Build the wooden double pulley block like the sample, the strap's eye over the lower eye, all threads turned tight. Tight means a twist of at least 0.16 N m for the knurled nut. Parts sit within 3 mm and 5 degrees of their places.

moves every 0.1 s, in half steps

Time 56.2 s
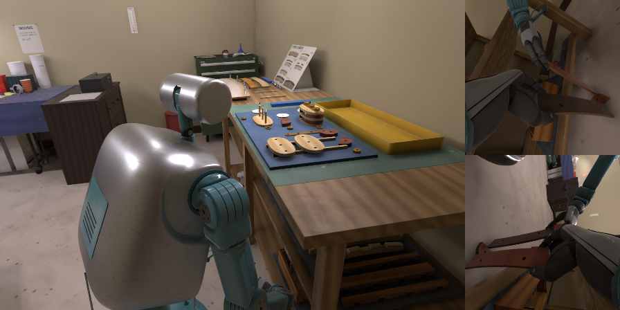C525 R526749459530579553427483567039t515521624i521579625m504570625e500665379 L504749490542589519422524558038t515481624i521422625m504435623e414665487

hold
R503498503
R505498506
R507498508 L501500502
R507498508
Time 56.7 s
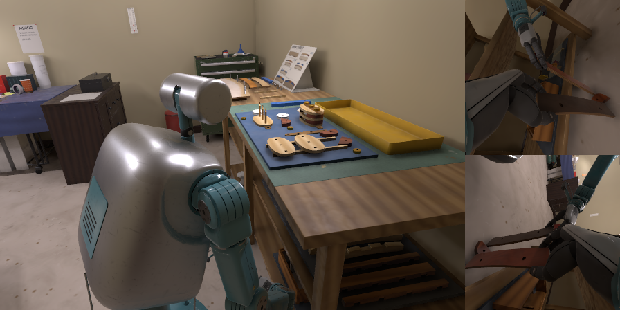C525 R527749460530579553427483567039t515521624i521579625m504570625e501665380 L504750491542589519422524558038t515481624i521422625m504435623e414665487

R505498506 L503498500
R502498506 L503498500
L503498500
R498500501 L502500499
R498500501
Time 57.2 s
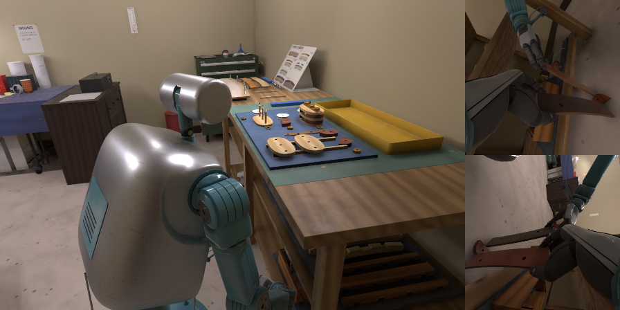C525 R528749461530579553427483567039t515521624i521579625m504570625e502664381 L504749490542589519422524558038t515481624i521422625m504435623e414665487

hold
hold
hold
R500500500501500502500 L500500500499500498500
hold
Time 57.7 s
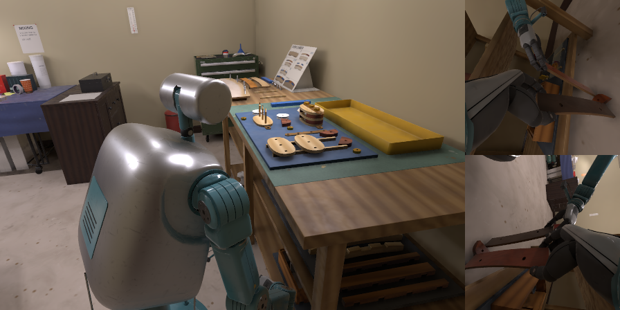C525 R528749461530579553428483567039t515521624i521579625m504570625e502664381 L504749490543589519422525558038t515481624i521422625m504435623e414665487

R500498500501500502500 L500500500499500498500
R500498500 L500498500499500498500
R500500500501500502500 L500498500497500497500
R500500500503500503500
L499500498499500498500
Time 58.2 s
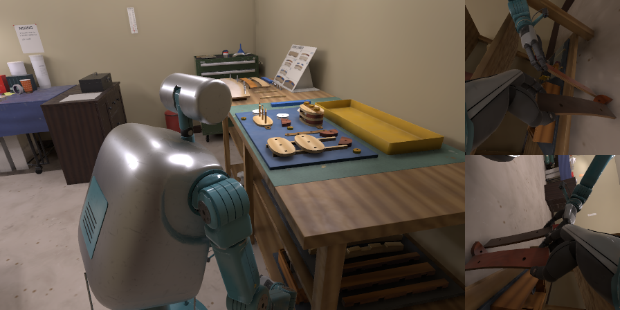C525 R528749461529579554428481566039t514521624i521579625m504571625e502664381 L504749490544588518423527558038t515481624i521422625m504435623e415665486

L500500500499500498500
L500500500
Rt506529492
Lt506472493i499526493
hold
R499500498501498502500 L500498500499500498500
hold
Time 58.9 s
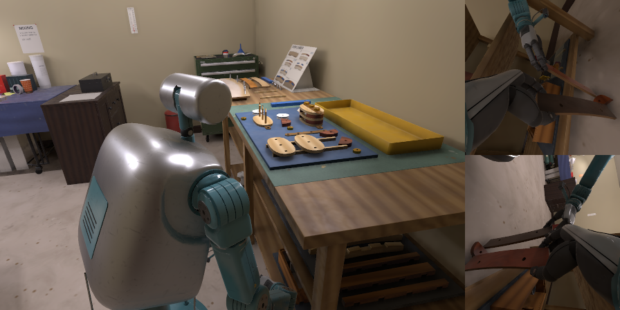C525 R528749461528579554428481566039t514521624i521579625m504571625e502664381 L504749491544588517423527558038t515481624i521423625m504435623e415665486

R500498500501500502500
R500498500503500503500 L500500500497500497500
R500500500t507530491m500498499
L502498499497500497500
R500500500501500502500
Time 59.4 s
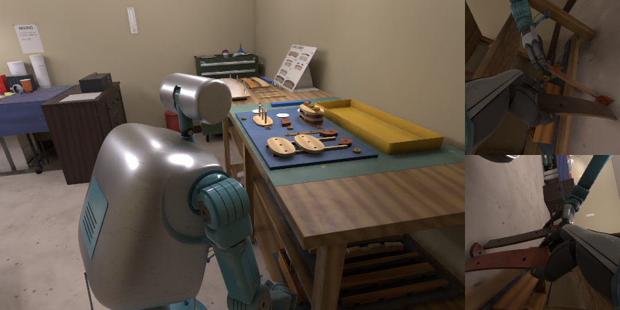C525 R528749461527579555428479566039t514521624i522579625m504570625e503664382 L504749491545588517423529557038t515481624i521423625m504435623e415665485

R500498500t508531490i499471492
R500496500 L500496500
R500494500 L500494500
R498492501 L500492500
R498488501 L500488500
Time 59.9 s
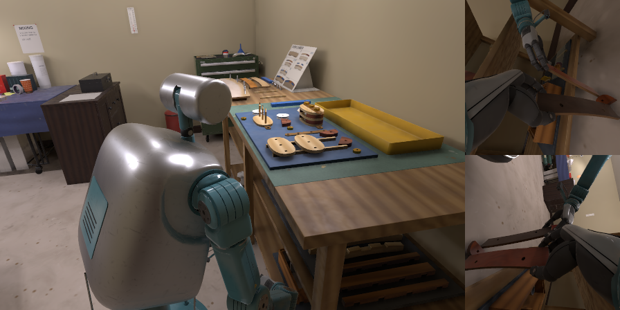C525 R528748461527579555428479566038t515521624i523579625m504570625e502664381 L504749490545588516423529557038t515481624i522423625m504435623e414665486

R499486498 L500484500
R499482498 L500482500
R500480500 L500480500e482496518
R500482500 L500480500e483496523
R500484500 L500482500
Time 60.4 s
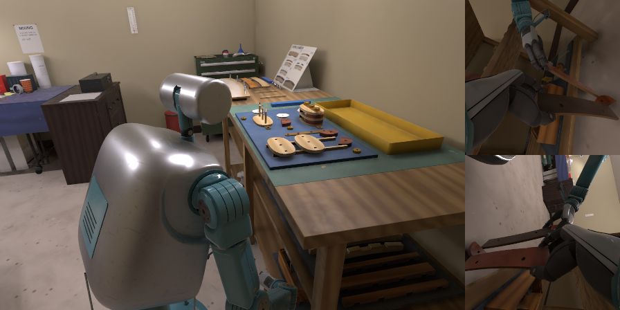C525 R528744461527579555428479566038t515521624i523579625m504569625e502664377 L504744491545588516423529557038t515481624i522423625m504435623e410664489

R500486500 L502486499t507473493i499525493
R500490500 L500488500
R500494500
hold
L502498499t506471493i498526493
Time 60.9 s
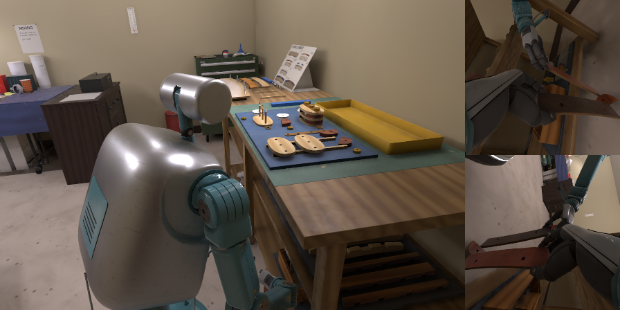C525 R528741461527579555428479566038t515521624i523579625m504569625e501664375 L504742491545588516423529557038t516481624i522423625m504435623e409664491

hold
hold
hold
Rt508531490i497470492m501500500
R498498501 L502496499
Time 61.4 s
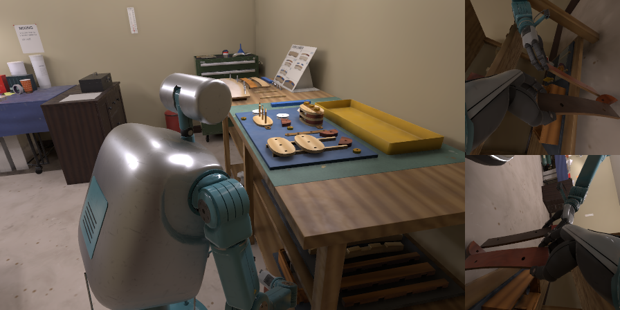C525 R528742461527579555428479566038t515521624i523579625m504570625e501664375 L504742490545588516423529557038t516481625i522423625m504435623e409664491

hold
Lt506472493
hold
hold
hold
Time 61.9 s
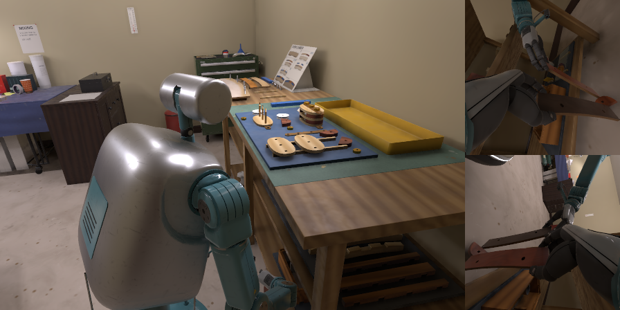C525 R528741461527579555428479566038t516521624i522579625m504570625e501664375 L504742490545588516423529557038t516481625i522423625m504435623e409664491

hold
hold
hold
hold
hold
B496500500
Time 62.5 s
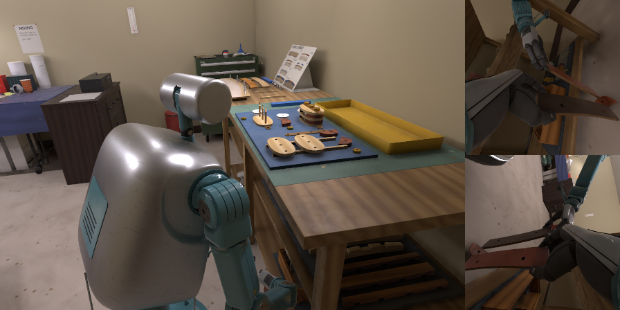C525 R528741461527579555428479566038t516521624i522579625m504570625e501664375 L504742490545588516423529557038t516481625i522423625m504435623e409664491

B485500500
B470500500
B457500500
B448500500
B445500500
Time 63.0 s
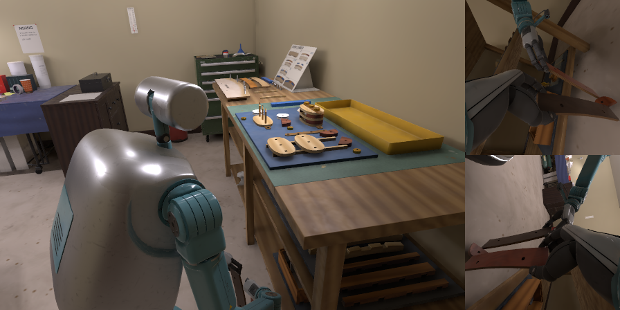C525 R510741449527579555428479566038t516521624i522579625m504570625e487664365 L487742478545588516423529557038t516481625i522423625m504435623e394664481

B446500500
B453500500
B463500500
B477500500
hold
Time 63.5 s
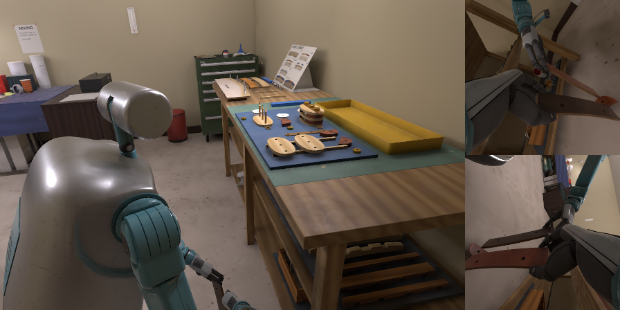C525 R493741437528579555428479566038t516521624i522579625m504570625e467664351 L470742467546587517423529557038t516481625i522423625m504435623e374664467

hold
hold
hold
hold
R500500500 L500500500
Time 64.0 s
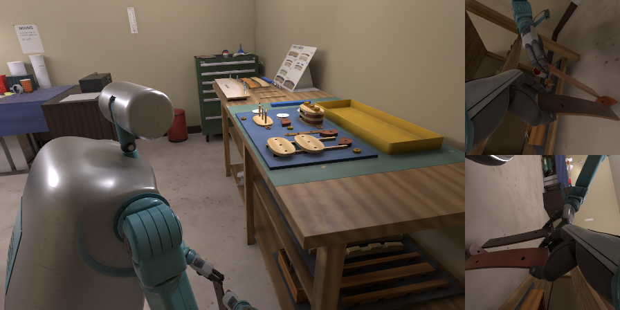C525 R494741438527579555428479566038t516521624i522579625m504570625e467664351 L471742467545588516423529557038t516481625i522423625m504435623e375664467

hold
hold
hold
Rt505532489i498469491
hold
